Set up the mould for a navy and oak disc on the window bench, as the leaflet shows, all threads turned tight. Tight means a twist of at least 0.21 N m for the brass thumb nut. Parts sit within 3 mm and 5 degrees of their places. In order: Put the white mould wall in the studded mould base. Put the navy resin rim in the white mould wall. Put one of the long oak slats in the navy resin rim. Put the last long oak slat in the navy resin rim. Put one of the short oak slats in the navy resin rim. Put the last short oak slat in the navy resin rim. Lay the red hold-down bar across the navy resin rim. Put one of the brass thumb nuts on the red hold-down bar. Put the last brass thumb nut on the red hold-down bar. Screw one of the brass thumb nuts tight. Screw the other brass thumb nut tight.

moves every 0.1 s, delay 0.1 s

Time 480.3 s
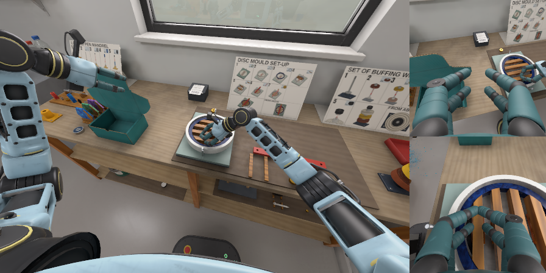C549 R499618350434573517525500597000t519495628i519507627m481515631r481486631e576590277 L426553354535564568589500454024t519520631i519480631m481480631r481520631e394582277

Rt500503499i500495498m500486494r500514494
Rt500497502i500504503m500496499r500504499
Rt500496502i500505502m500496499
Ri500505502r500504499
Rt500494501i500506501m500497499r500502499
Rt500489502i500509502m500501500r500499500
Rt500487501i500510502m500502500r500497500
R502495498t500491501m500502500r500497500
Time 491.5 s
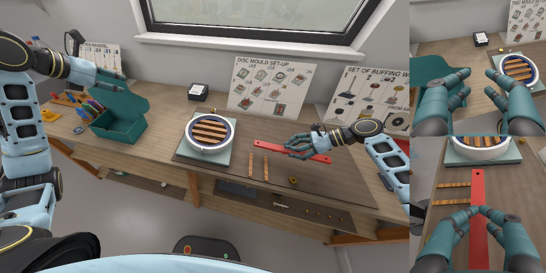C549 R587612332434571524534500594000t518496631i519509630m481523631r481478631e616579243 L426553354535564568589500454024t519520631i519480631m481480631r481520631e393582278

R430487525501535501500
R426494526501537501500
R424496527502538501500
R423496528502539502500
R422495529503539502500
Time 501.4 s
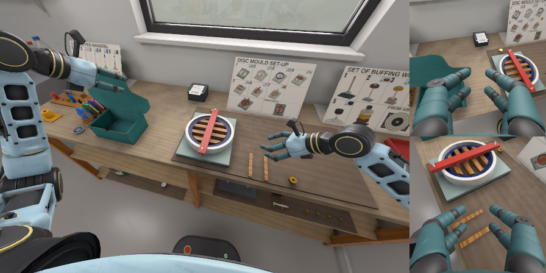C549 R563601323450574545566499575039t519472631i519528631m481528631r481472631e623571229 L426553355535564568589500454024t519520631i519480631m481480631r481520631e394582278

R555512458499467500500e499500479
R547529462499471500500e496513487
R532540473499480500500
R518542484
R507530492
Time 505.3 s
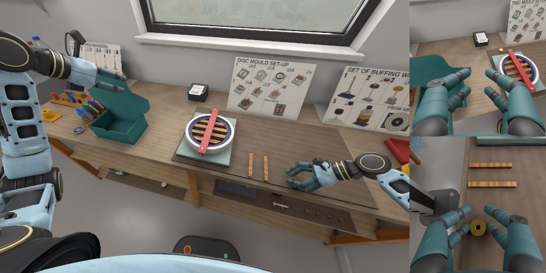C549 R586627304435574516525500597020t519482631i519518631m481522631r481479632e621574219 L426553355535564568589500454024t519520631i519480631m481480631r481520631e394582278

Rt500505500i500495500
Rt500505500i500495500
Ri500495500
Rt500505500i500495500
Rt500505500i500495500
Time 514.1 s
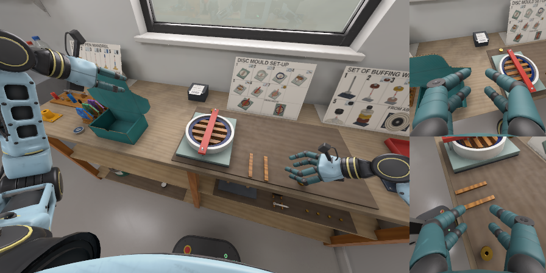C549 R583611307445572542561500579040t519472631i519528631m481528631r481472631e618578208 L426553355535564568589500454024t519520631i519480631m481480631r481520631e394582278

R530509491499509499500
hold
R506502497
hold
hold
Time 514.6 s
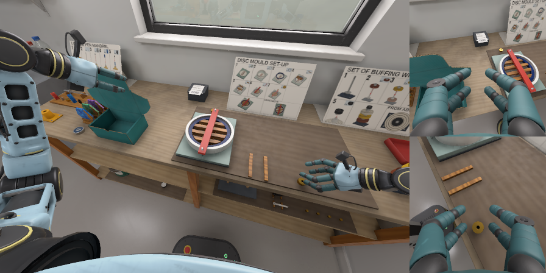C549 R595615304452574547570500571040t519472631i519528631m481528631r481472631e614581202 L426553355535564568589500454024t519520631i519480631m481480631r481520631e394582278

hold
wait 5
R498500500
hold
hold
hold
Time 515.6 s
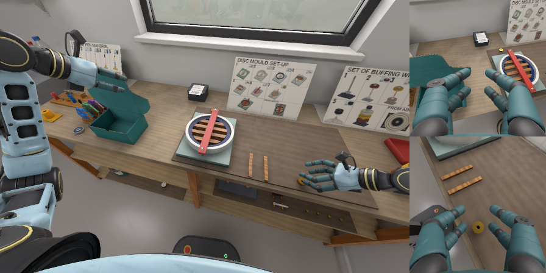C549 R595615304452574547570500571040t519472631i519528631m481528631r481472631e614581202 L426553355535564568589500454024t519520631i519480631m481480631r481520631e394582278

R500499499
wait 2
R499510500500500499500
R499520500
R499526500
R500525499e500501501
R500521499
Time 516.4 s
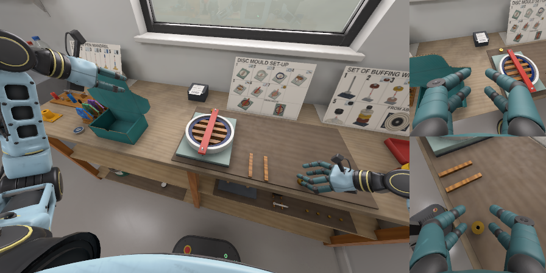C549 R595620304453574547570500571040t519472631i519528631m481528631r481472631e613582202 L426553355535564568589500454024t519520631i519480631m481480631r481520631e394582278

R500517499
R499511499
hold
R500501499
hold
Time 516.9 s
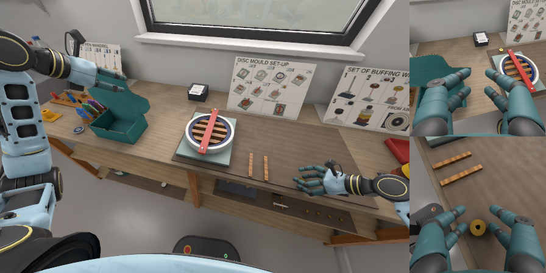C549 R595627304453574547570500571040t519472631i519528631m481528631r481472631e613582202 L426553355535564568589500454024t519520631i519480631m481480631r481520631e394582278

Rt500505500i500495500m500494500r500506500
hold
Rt500505500i500495500
Rt500505500i500494500m500494500r500506500
Rt500505500i500495500m500494500r500506500
Rt500505500i500495500m500494500r500506500
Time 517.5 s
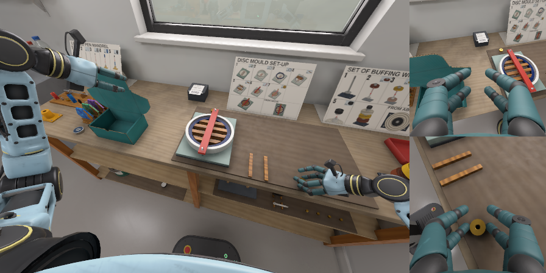C549 R595627304453574547570500571029t519478631i519523631m481522631r481478631e613582202 L426553355535564568589500454024t519520631i519480631m481480631r481520631e394582278

Rt500505500i500494500m500499500r500501500
Rt500505500i500495500
Rt500505500i500495500r500500499
Rt500505500i500494500m500499499
Rt500505500i500495500
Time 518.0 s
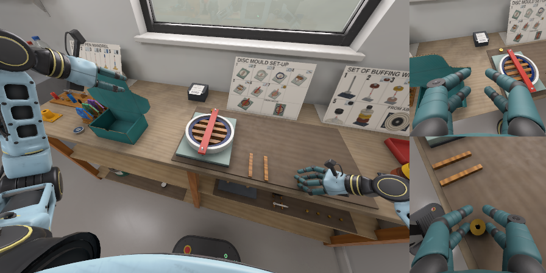C549 R595627304453574547570500571014t519485631i519515631m481521632r481479632e613582202 L426553355535564568589500454024t519520631i519480631m481480631r481520631e394582278

Rt500505500i500495500
Rt500505500i500494500
Rt500505500i500495500
Rt500503500
Rt500505497i500491495m500488496r500511496
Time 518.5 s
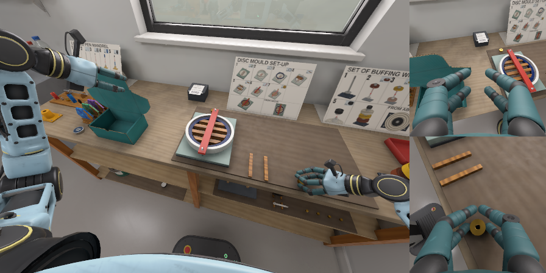C549 R595627304453574547570500571000t519493631i519508631m481521631r481479631e613582202 L426553355535564568589500454024t519520631i519480631m481480631r481520631e394582278

Rt500513492i500479487m500475490r500524490
Rt500515490i500476484m500472487r500528487
Rt500508495i500486492m500483493r500518493
Rt500501499i500497498m500493498r500507498
Rt500499500i500500499m500496499r500504499
Rt500499500i500500499
Rr500505499
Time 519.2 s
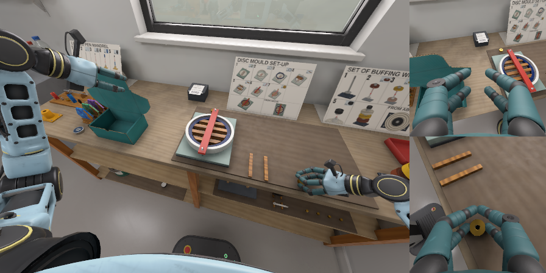C549 R595627304453574547570500571000t519493630i519506630m481519631r481479631e613582202 L426553355535564568589500454024t519520631i519480631m481480631r481520631e394582278

hold
Rt500509496i500486493m500481493r500519493
Rt500518490i500474483m500468484r500532484
Rt500519489i500471480m500465481r500535481
Rt500512493i500480487m500474487r500526488
Rt500505497i500490494m500483493r500517494
Rt500499500i500500499m500494497r500507498
Rt500497501i500503501m500496499r500504499
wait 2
Rt500508496i500487493m500481493r500519493
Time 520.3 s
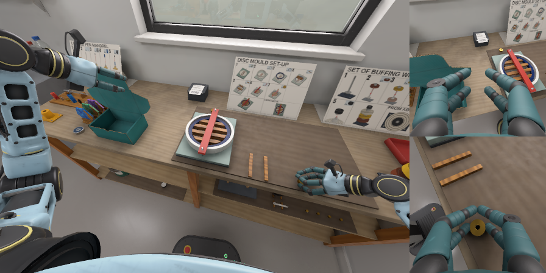C549 R595627304453574547570500571000t519492629i519507629m481520631r481480631e613582202 L426553355535564568589500454024t519520631i519480631m481480631r481520631e394582278

Rt500518490i500474483m500468483r500532484
Rt500521487i500470477m500462477r500538478
Rt500515492i500478485m500469484r500530485
Rt500508496i500487492m500479491r500522491
Rt500501500i500497498m500488496r500512496
Rt500496502i500504502m500496499r500504499
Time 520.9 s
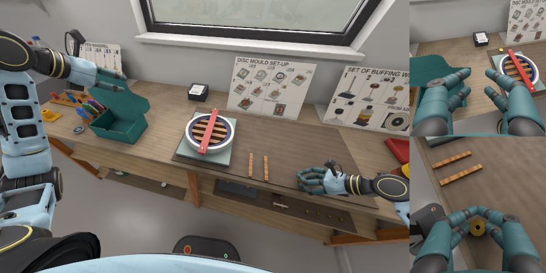C549 R595627304453574547570500571000t519494628i519504628m481518631r481481631e613582202 L426553355535564568589500454024t519520631i519480631m481480631r481520631e394582278

hold
Rt500497501i500503501
Rt500503498i500495497m500489496r500511496
Rt500514493i500480488m500474488r500526489
Rt500522487i500469478m500463478r500538479
Rt500518490i500475482m500465481r500535481
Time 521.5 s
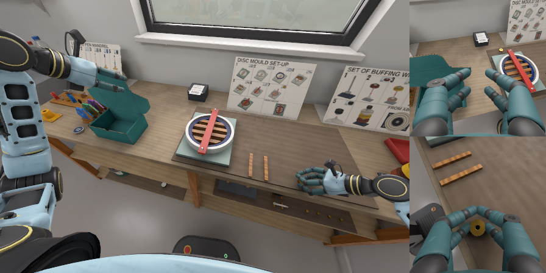C549 R595627304453574547570500571000t519493628i519504627m481519631r481481631e613582202 L426553355535564568589500454024t519520631i519480631m481480631r481520631e394582278

Rt500511494i500484490m500474488r500526488
Rt500504498i500493496m500483494r500516494
Rt500498501i500502501m500493498r500506498
Rt500496502i500505502m500496499r500504499
hold
Re496507501
Rt500509496i500488494m500481493r500519493e490516501
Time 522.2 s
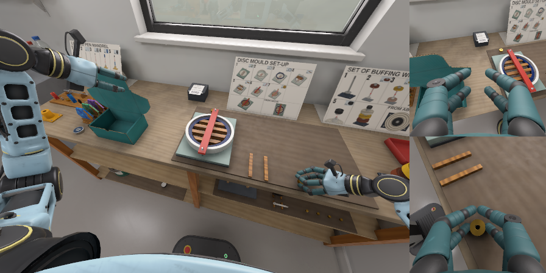C549 R595627304453574547570500571001t519490630i519507629m481520631r481480631e613582202 L426553355535564568589500454024t519520631i519480631m481480631r481520631e394582278

R500496499t500518489i500474483m500468483r500532484e486522503
R500483499t500522487i500469478m500462478r500538478e489518504
R499469499t500516491i500476484m500466482r500534482e496508505
R498457500t500509496i500485491m500475489r500525489
R494453501t500503499i500494497m500484494r500516494
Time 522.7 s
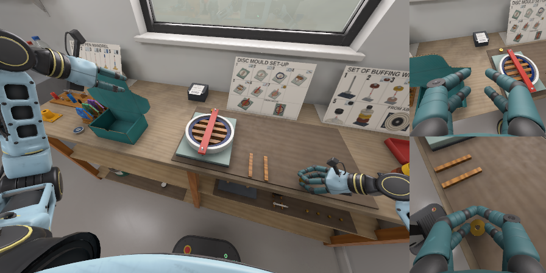C549 R595623304453574547571500571000t519494628i519504627m481518631r481481631e609588203 L426553355535564568589500454024t519520631i519480631m481480631r481520631e394582278

R486454503t500496501i500503501m500494498r500506498
R476460506t500496502i500505502m500496499r500504499
R465472509
R458483511t500504499i500495498m500487496r500513496
R453491512t500515492i500480488m500473488r500527488
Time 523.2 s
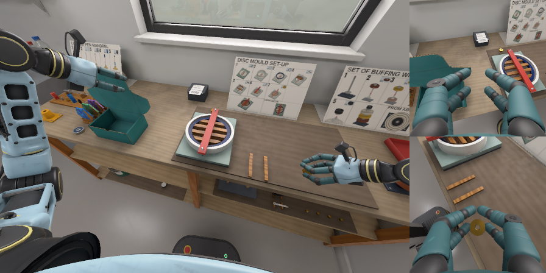C549 R588606306453575547571500571002t519490630i519508628m481520631r481479631e613585206 L426553355535564568589500454024t519520631i519480631m481480631r481520631e394582278

R452496513t500523486i500469478m500462478r500538478
R451498513t500517490i500476484m500466482r500534482
R451499513t500510495i500485491m500475488r500525489e514483528
R450499512t500503499i500494497m500484494r500516494e511485532
R451500512t500497501i500504501m500494498r500506498e505495536
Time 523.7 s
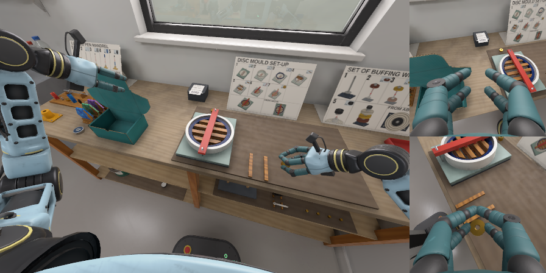C549 R569604312453575547571500571000t519494628i519504627m481518631r481481631e618580215 L426553355535564568589500454024t519520631i519480631m481480631r481520631e394582278

R451500512t500496502i500505503m500496499r500504499
R451500513i500505502
R450499513t500503499i500495498m500487496r500513496
R450498513t500515492i500480488m500473487r500527488
R449498513t500523486i500469477m500462477r500538478
